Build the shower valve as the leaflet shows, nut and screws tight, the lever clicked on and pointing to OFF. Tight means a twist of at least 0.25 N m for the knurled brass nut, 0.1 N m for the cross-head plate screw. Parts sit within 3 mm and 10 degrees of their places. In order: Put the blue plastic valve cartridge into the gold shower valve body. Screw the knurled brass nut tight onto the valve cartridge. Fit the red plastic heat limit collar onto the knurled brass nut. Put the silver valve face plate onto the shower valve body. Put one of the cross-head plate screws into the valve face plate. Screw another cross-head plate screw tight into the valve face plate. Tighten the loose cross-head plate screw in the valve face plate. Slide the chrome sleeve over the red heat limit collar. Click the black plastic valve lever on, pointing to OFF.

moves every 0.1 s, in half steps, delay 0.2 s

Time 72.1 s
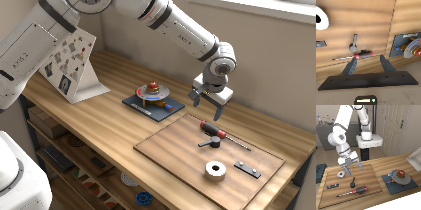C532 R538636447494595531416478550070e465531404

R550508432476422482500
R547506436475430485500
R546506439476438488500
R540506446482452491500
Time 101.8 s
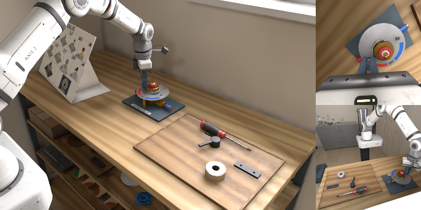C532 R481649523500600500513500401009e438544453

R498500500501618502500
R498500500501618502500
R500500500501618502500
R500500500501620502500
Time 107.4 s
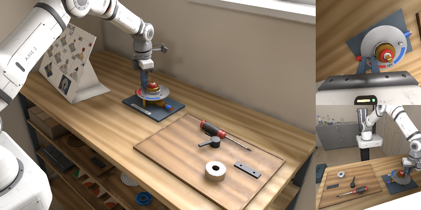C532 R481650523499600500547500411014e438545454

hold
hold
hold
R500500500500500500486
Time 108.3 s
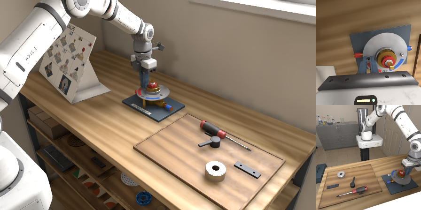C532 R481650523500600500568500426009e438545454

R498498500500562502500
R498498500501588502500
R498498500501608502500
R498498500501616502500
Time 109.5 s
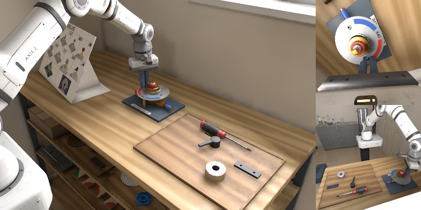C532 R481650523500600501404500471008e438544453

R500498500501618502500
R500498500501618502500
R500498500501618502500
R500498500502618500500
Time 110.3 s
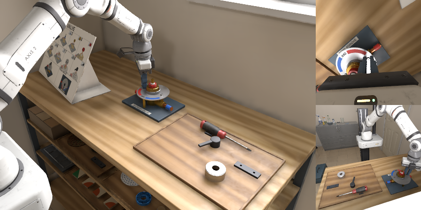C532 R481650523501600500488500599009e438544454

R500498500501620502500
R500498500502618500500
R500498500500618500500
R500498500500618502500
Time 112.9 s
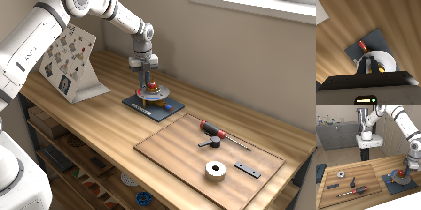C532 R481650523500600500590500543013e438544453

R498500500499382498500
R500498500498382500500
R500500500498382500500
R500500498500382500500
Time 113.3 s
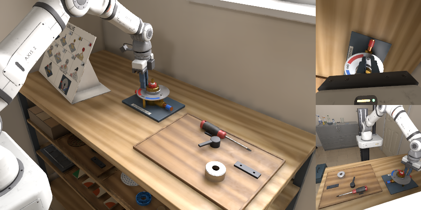C532 R481650523501600500526500597013e438544453

R500500498500380498500
R500498500500380498500
R500500500499382498500
R500500500499382498500
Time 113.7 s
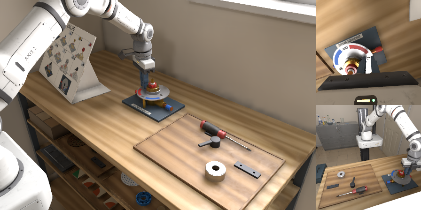C532 R481650523500600501442500582013e438544453

R498500500499382498500
R498498500499382498500
R500498500499382498500
R500500500500382500500
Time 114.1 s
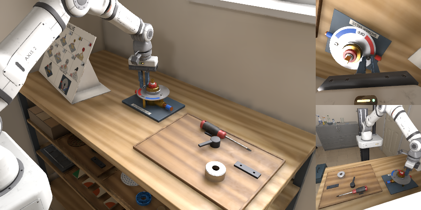C532 R481650523500600501400500509013e438544453

R500500500500382500500
R500500498499382498500
R500498498499382498500
R500500500500382498500
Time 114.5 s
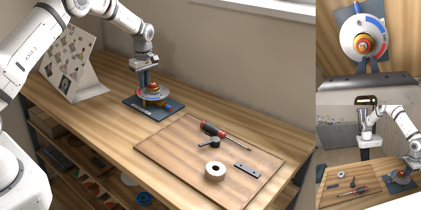C532 R481650523499600501429500430013e438544453

R500500500500382498500
R500498500500380498500
R498498500499384498500
R500500500499404498500
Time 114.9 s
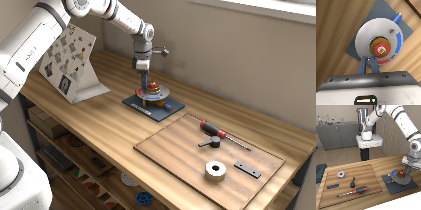C532 R481650523500600500508500400013e438544453

R500500500500428500500
R500500500500460500500
R500498500500486500500
hold
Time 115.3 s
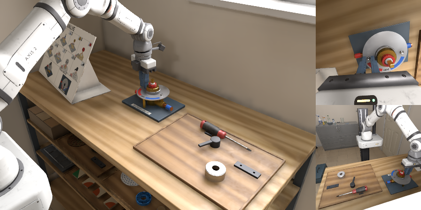C532 R481650523500600500566500425013e438545454

hold
R500500498500500500487
hold
hold
hold
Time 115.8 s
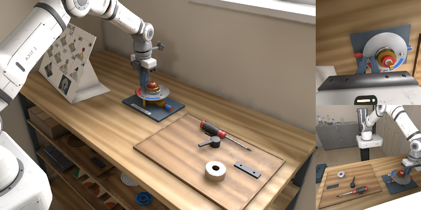C532 R481650523500600500568500426012e438545454

R500500500500506500500
R500504500500530500500
R500500502502560500500
R500500502501590502500
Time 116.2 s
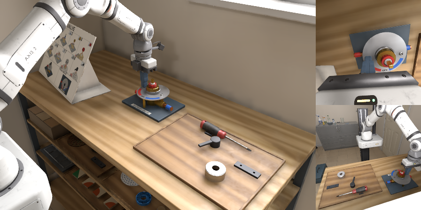C532 R481650523500600499567500425000e438544454

R500500500500608502500
R500500500500616502500
R500500500502618500500
R500500500502618500500
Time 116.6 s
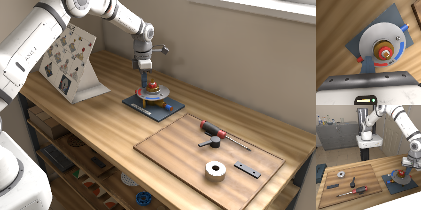C532 R481650523499600500513500401000e438544453

R498500500500618502500
R498500500500620502500
R500500500501620502500
R500500500501618502500
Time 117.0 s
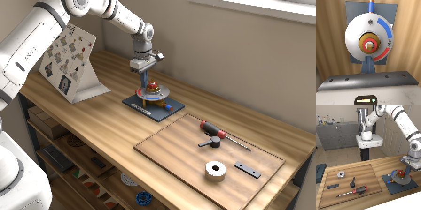C532 R481650523500600501433500426000e438544453

R500502498500618502500
R500502500500618502500
R498502500501618502500
R498502500501618502500
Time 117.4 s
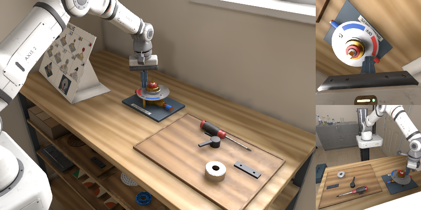C532 R481650523500600500401500515000e438544453

R498502500501618502500
R500502500501618502500
R500502500500618502500
R500502500500618502500
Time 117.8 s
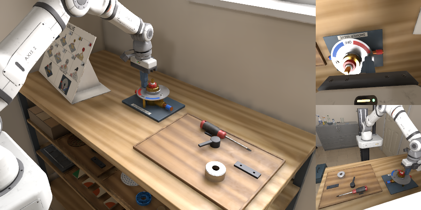C532 R481650523501600501438500579000e438544453

R500502502501618502500
R500502502502618500500
R500502502502620500500
R500502502501620502500
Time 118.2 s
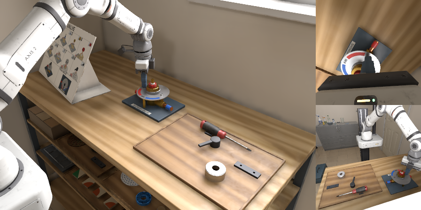C532 R481650523500600500520500598000e438544454

R500502500501618502500
R500502500501618502500
R500502500500614500500
R500502500500596500500
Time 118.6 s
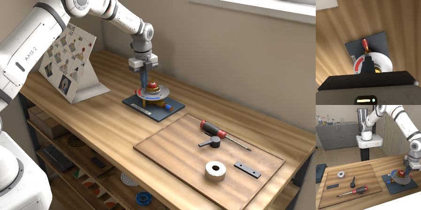C532 R481650523500600499588500547000e438544454

R500502500500572500500
R500502500502542500500
hold
R500502500500502500500
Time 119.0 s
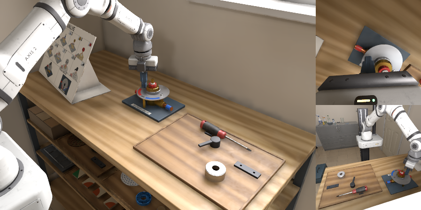C532 R481650523500600499598500479000e438544454

hold
R500500500500498500515
hold
hold
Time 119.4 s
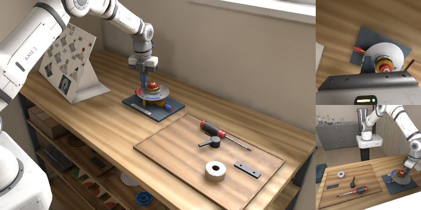C532 R481650523500600499596500472000e438544454

hold
hold
R500500500
hold
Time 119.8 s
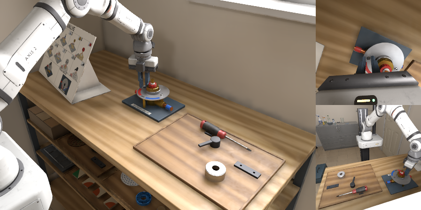C532 R481650523500600500596500473015e438544454

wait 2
R500500500500470500500
R500502500500436500500
R500502500499410498500
R500500500499392498500
R500498500500384498500
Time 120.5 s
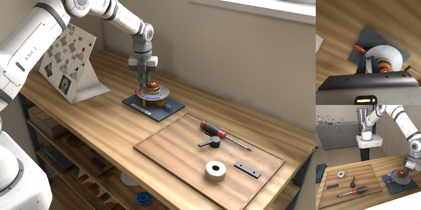C532 R481650523500600500600500495015e438545454

R500498500500382500500
R500500500498382500500
R500500500499382498500
R500500500500382498500
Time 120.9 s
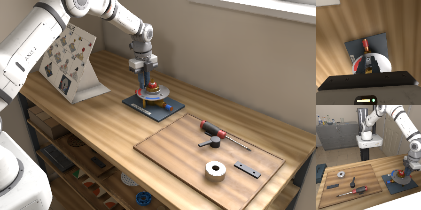C532 R481650523500600500572500570015e438544454

R500498500500382498500
R500500500498382500500
R498500500499382498500
R498500500499382498500
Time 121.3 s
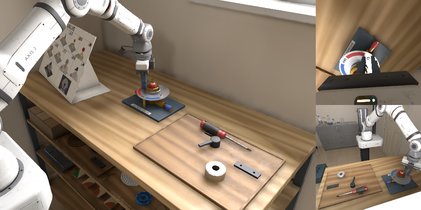C532 R481650523501600501493499600015e438544453

R500498500499382498500
R500500500498382500500
R500500498500382500500
R500500498500382498500
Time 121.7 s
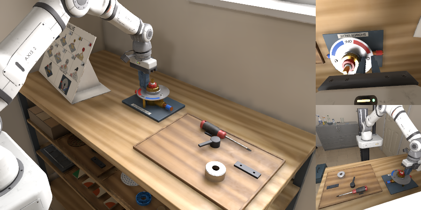C532 R481650523501600500414500550015e438544454

R500500500500380498500
R498500500499380498500
R500500500499382498500
R500498500499382498500
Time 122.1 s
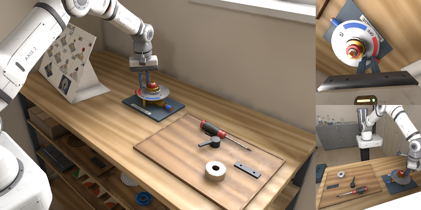C532 R481650523500600501406500466015e438544453

R500500500500382498500
R500500500500382498500
R500498498499382498500
R500498500499382498500
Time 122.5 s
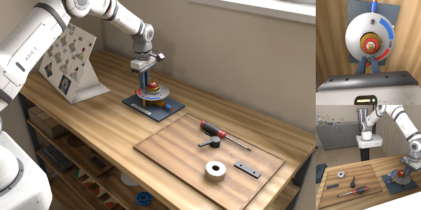C532 R481650523500600500455500411015e438545454

R500500500500386500500
R500500500500404500500
R500500500500428498500
R498500500500458498500
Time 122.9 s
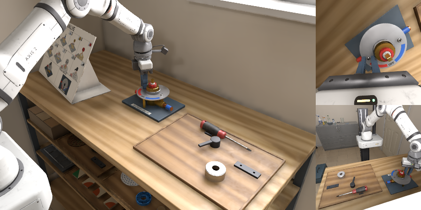C532 R481650523499600500546500411015e439545454

hold
hold
R500498500
R500498500500502500485
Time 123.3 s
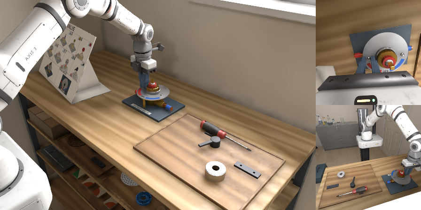C532 R481650523500600500568500426015e438545454

hold
R500500500500500500500
hold
hold
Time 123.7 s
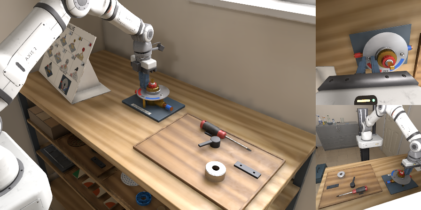C532 R481650523500600500567500426010e438545454

hold
R500500500500504500500
R500500500500530500500
R500500500500562502500
R500500500500590502500
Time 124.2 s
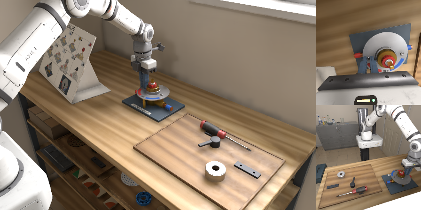C532 R481650523500600500561500420009e438545454

R500500500501608502500
R500500500502616500500
R500500500502618500500
R500500500500618502500
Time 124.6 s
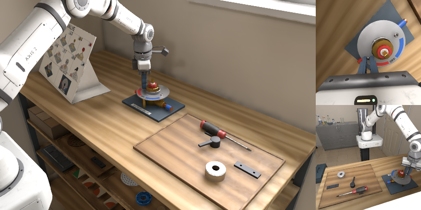C532 R481650523499600500491500400009e439545454

R500500500501618502500
R500500500501618502500
R500500500500618502500
R500500500500618502500
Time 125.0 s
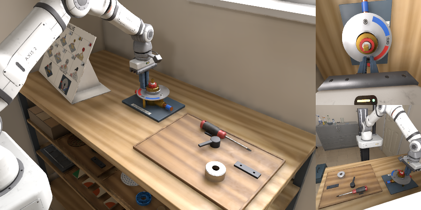C532 R481650523500600501425500434009e438544453

R500500500501618502500
R500500500501618502500
R500500500501618502500
R500500500501618502500
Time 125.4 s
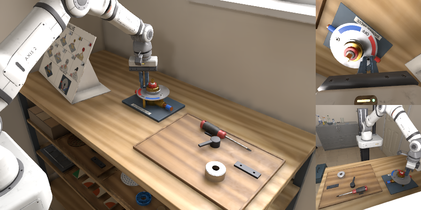C532 R481650523500600501401500515009e438544454

R500500500501618502500
R500500500501620502500
R498498500501620502500
R498498500501618502500
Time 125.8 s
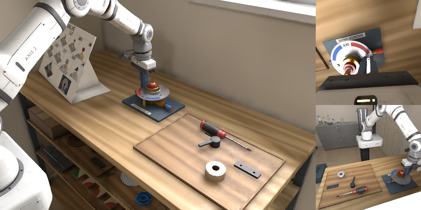C532 R481650523501600500447500585009e438544454

R498498500501618502500
R498498500501618502500
R498498500501618502500
R498498500501618502500
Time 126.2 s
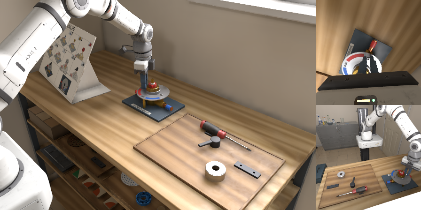C532 R481650523501600500531500595009e438545454

R498498500501614502500
R500498500500490500500
hold
hold
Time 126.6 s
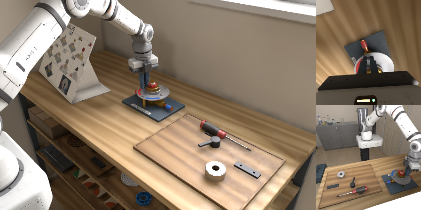C532 R481650523500600500588500548009e438545454

hold
hold
R500500500500528500500
R500500498500558500500
R500500498500568500500
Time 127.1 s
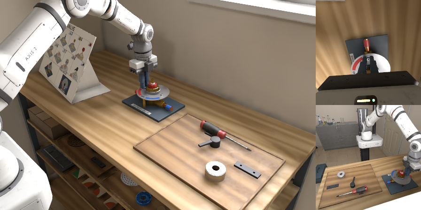C532 R481650523500600500573500569009e438545454

R500500500500560500500
R498500500502538500500
hold
hold
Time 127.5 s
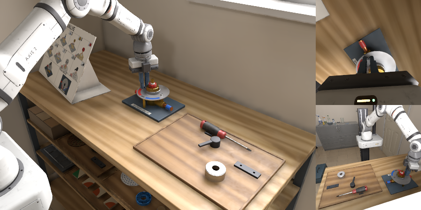C532 R481650523500600499595500533009e438545454

hold
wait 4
R498500500500522502500
R498500500500544502500
R499502498500550500500
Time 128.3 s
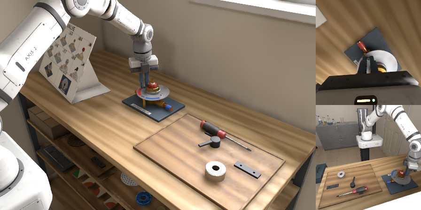C532 R481650523500600500597500525009e438544454

R499502498500546500500
R499502498500528502500
hold
R498500500500502500500
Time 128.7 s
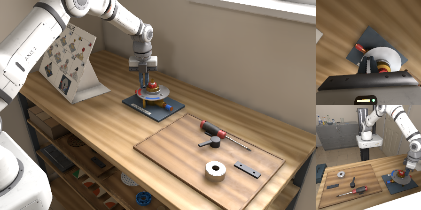C532 R481650523501600500600499495009e438544454

hold
hold
R498500500500518500500
R498500500500532500500
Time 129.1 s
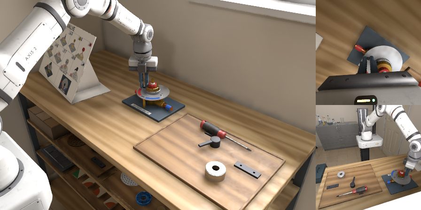C532 R481650523500600500600500490009e438544454

R498500500500526502500
hold
hold
R498500500500502500510
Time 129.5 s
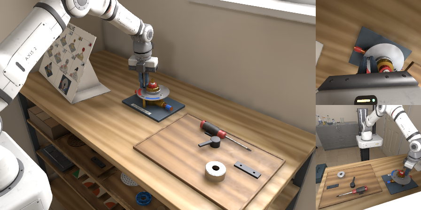C532 R481650523500600500597500475009e438544454

R498500500500500500505
R500500500500500500500
hold
R500496498
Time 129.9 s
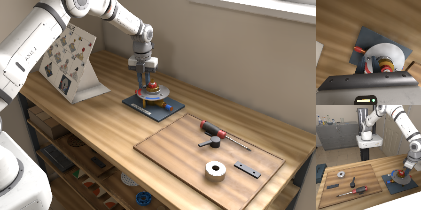C532 R480651523500600500597500475015e438545454

R500472500
R500446500500498500500
R500420498500490498500
R501410496502476499500
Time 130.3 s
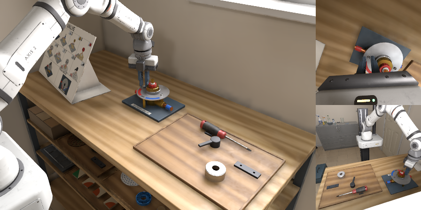C532 R481647523500600500597500475013e438544453

R503432495502446499500
R508464494501418496500
R510486494499406496500
R510490492499404496500
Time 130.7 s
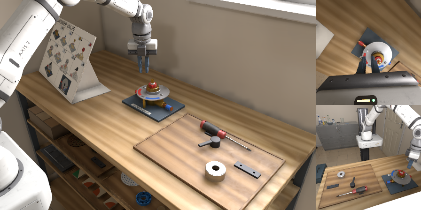C532 R481632522501600501600499503013e436536448

R511490488499402498500
R511492488499402498500
R511494490499404498500
R511496488499404496500
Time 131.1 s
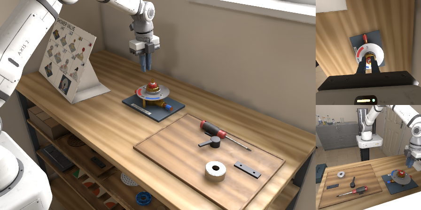C532 R484629520501600502573498568013e436534447

R511498488499404496500
R514498487497404495500
R513498489497402495500
R511498488497402497500
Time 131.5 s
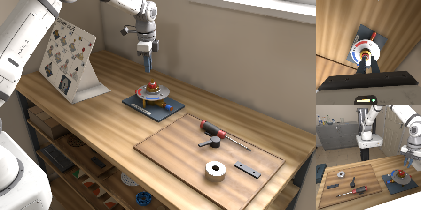C532 R486629518502600503512497599013e437533445

R511498488497404497500
R513500489497404495500
R513500489499404496500
R512500486499404498500
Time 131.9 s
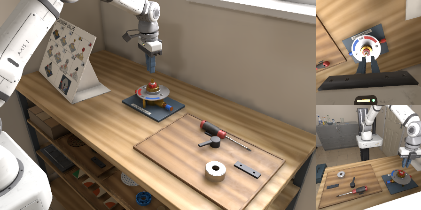C532 R489629515502600502444499583013e438533444

R512500486497404497500
R513502489497402495500
R513502489497402495500
R511502488497404497500
